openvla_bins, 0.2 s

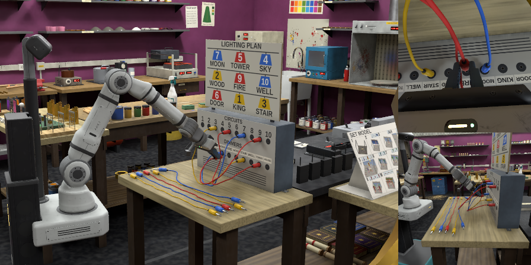R 79 107 2349, 56 57 60, -63 -18 76, 16. Base. Camera 1587, 0 -98 -22

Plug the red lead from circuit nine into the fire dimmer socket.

131 127 132 128 130 128 0 128 128 128
